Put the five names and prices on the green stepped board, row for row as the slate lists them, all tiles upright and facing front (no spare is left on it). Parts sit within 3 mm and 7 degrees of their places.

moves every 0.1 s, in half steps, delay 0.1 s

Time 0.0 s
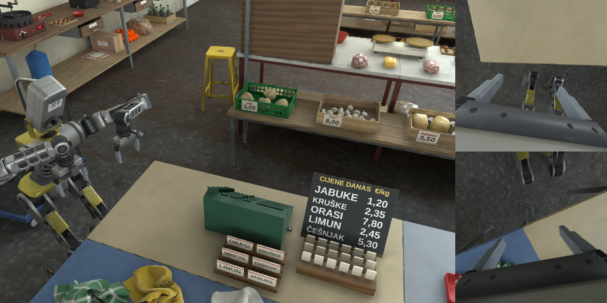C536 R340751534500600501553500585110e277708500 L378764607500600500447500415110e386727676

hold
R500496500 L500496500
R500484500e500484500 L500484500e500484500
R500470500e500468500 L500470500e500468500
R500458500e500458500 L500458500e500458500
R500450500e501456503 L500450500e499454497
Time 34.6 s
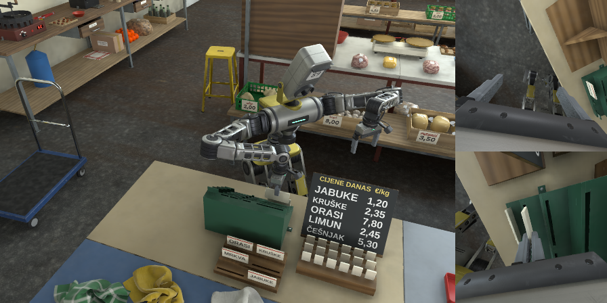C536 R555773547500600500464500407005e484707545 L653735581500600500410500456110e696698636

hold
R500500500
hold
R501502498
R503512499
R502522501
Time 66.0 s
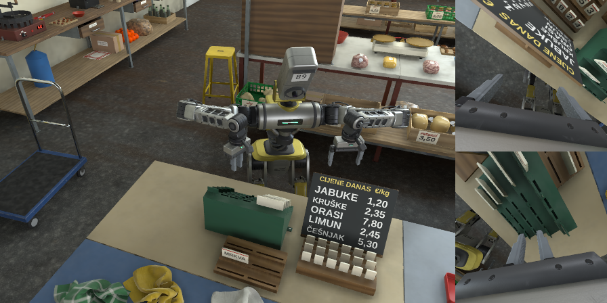C536 R504732548500600500426500432024e453691598 L618735550500600500400500500110e681698580

B501500420
B501500420
B501500421
B501500424
B502500428
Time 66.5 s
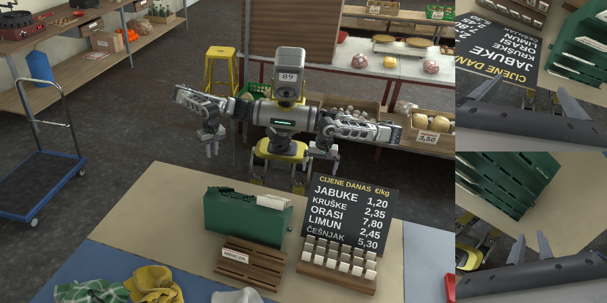C536 R479732572500600500410500457024e446691634 L589735540500600500405500530110e658698550

B502500433
B501500439
B500500445
R500500500 B500500452
R501500498 L503500499 B501500460
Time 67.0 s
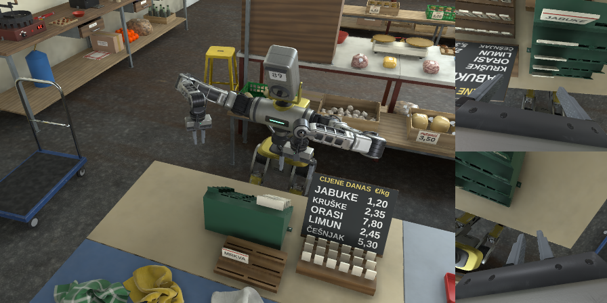C536 R467732592500600500403500477024e447691658 L568735538500600500413500549110e639698535

B501500469
R501500498 B501500478
R501500498500498500500 B500500487
hold
hold
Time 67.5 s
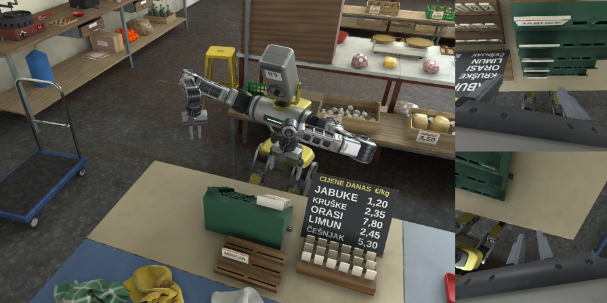C536 R463732601500600500401500485024e450690670 L559735539500600500418500557110e628698528

B500500500
R500494500e500494500 L500494500e500494500
R500480500e500480500 L500480500e500480500
R500462500e500464500 L500462500e500464500
R500452500e500456500 L500452500e497454501
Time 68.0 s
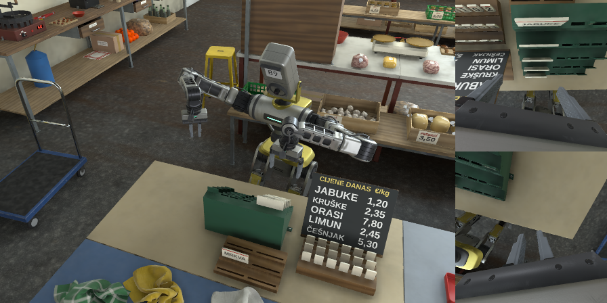C536 R463728601500600500401500485024e450686670 L559730538500600500418500557110e628694528

R500448500e500454500 L500448500e497452501
R500452500e500454500 L500452500e498456499
R500460500e500456500 L500460500e500458500
R500474500e499464502 L500472500e503464499
R500488500
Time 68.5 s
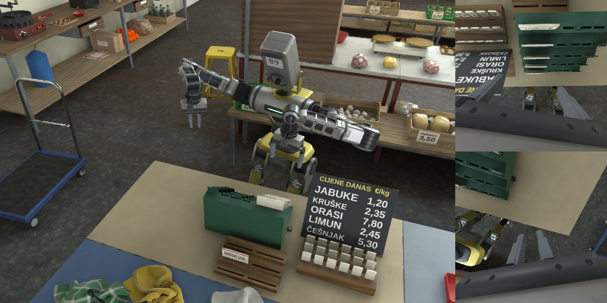C536 R463716601500600500401500485024e450674670 L559718539500600500418500557110e628682528

hold
hold
hold
hold
L507506495500504500460
L518518487500510500460
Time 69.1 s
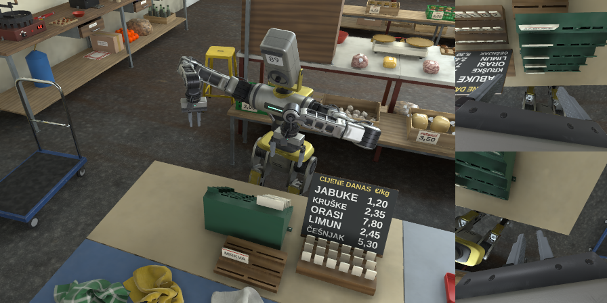C536 R463716601500600500401500485024e450674670 L559719538500600500418500557110e628682528

L544540469500522500460
L568562450500534500460
L583578438500544500460
L591586433500548500488
L595588433498550499500
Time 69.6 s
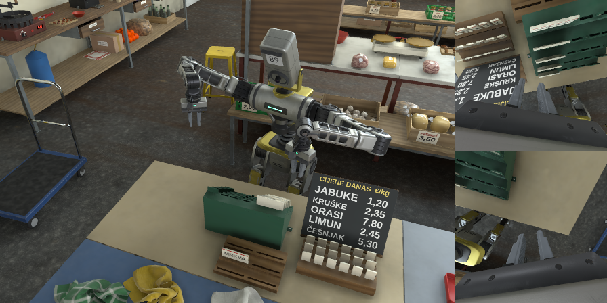C536 R463716601500600500401500485024e450674670 L572731528500600500434500575025e643692531

L596588431498550499500
L594588430500552500500
L594588430500552500500
L593588432498550499500
L593588432498550499500
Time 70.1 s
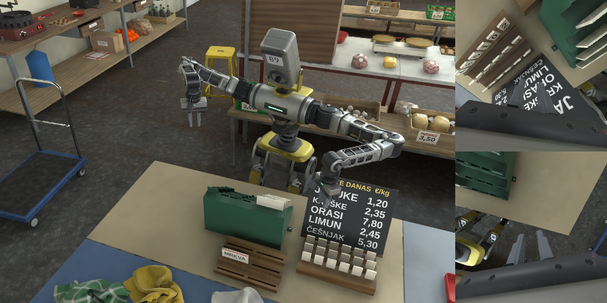C536 R463716601500600500401500485024e450674670 L598756510500600501475499597024e662702544

L594588430498550499500
L592586431499550502500
L585580435499548502500
L574572442498542499500
L549548460498528499500
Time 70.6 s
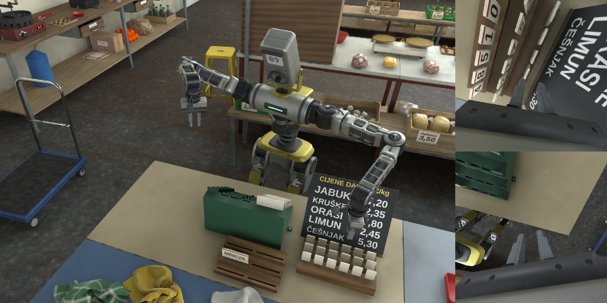C536 R463716601500600500401500485024e450674670 L624779492500600501521499598024e665704547

L525526479497516501500
hold
L499502497
hold
hold
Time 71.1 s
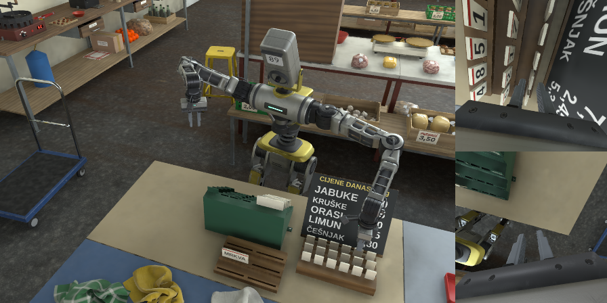C536 R463716601500600500401500485024e450674670 L631787486500600500535500594024e664706546

hold
L498498499
L501508498
L504524500502500501500
L506534501
L504534500
L500528500
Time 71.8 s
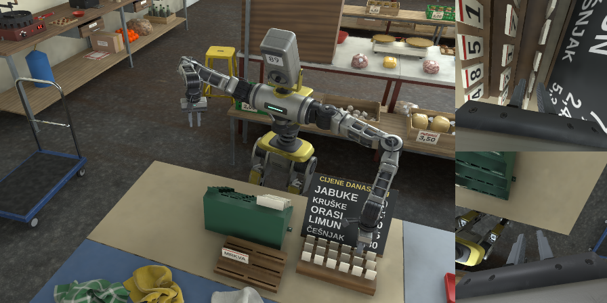C536 R463716601500600500401500485024e450674670 L632792486499600500535500594024e662707544

L499518502
L500506500500500500476
hold
L500500500
hold
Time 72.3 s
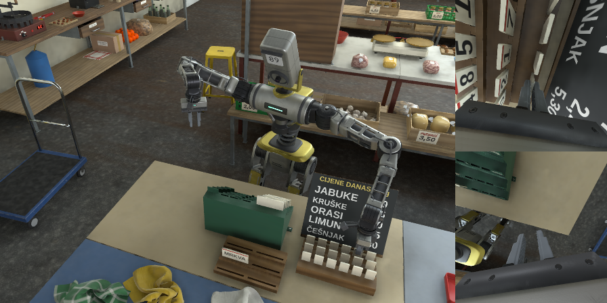C536 R463716601500600500401500485024e450674670 L632795486499600500535500594005e661708543

hold
L500498500
L500492500
L500486500
L500470500
L500446500
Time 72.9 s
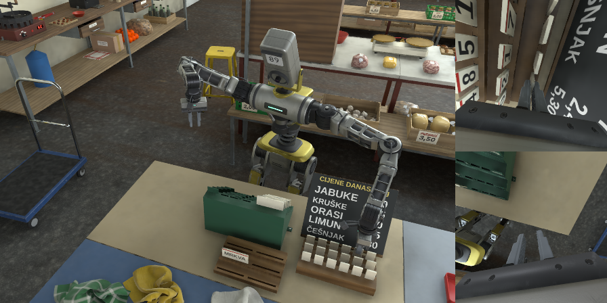C536 R463716601500600500401500485024e450674670 L632793486499600500535500594005e662707544

L500426500
L500416500
L496412503
L491410509
L471420525
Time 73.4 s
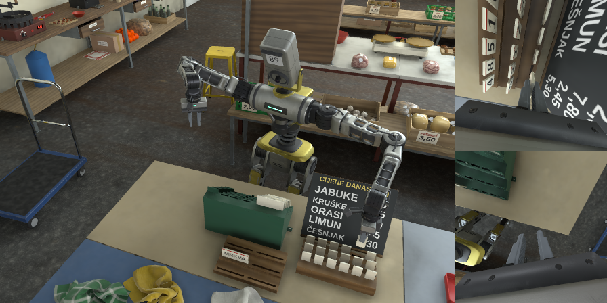C536 R463716601500600500401500485024e450674670 L631771486499600500535500594005e667703549

L446436546
L425458564
L415482574
L409496576
L406500577
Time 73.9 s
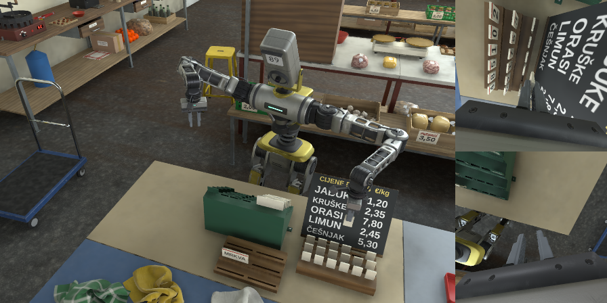C536 R463716601500600500401500485024e450674670 L616759499500600500535500594005e668702550

L407502579
L407502579
Re500500500 L407502579e456498456
L407502579502502501500
L408500578
